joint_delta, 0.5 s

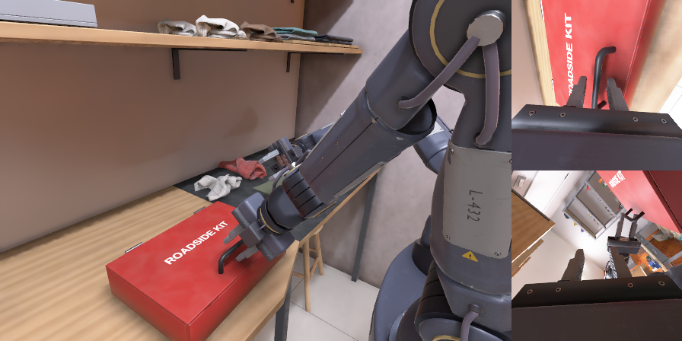R joints 35 50 43 96 47 58 6, 494 -28 197, 0 100 0, -64 0 -77, 40. L joints -2 11 10 135 -101 25 7, 437 182 107, 64 0 -77, -77 0 -64, 32. Torso joints 441. Base. Camera 140 563 471, 51 -77 -38, -83 -56 2

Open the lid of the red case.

R500500500499500500500500 L500499501502495501506489 B500500500
